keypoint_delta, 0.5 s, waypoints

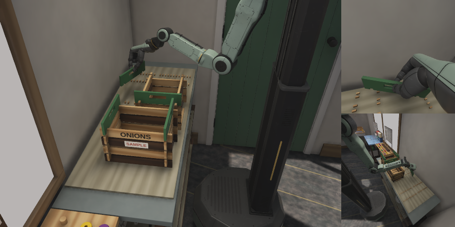R -213 742 1465, -35 89 -31, -73 -5 68, 0, tips 19 44 148, 22 67 150, 8 52 79, -13 46 71. Base. Camera 948, 0 58 81, 100 1 0

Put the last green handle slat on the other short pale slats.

R608426452467501542483500562t502515495i502485494m500500500r500500501 B500500500
